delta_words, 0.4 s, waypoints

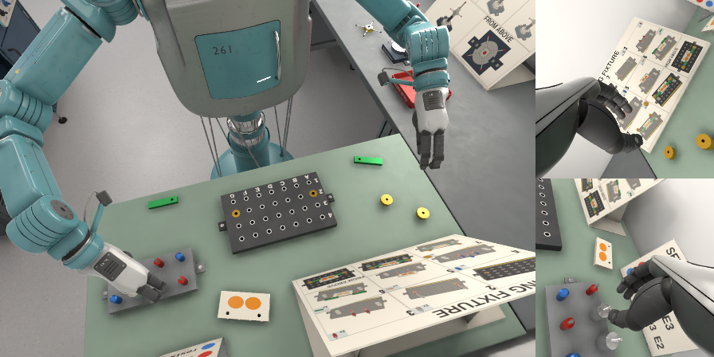R -268 607 121, 0 100 0, 82 0 -57, 29, tips 16 25 124, 23 69 125, 6 69 125. L 313 534 358, 18 90 -39, 13 37 92, 38, tips 15 -20 124, 24 -73 125, 6 -73 125. Base. Camera 719, -4 86 50, 100 4 0

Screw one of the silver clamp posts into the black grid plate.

R down 59 away 1 open 4t499498500i501502500m500502500 L right 0 open 1t500500500i500500500m500500500 B500500500
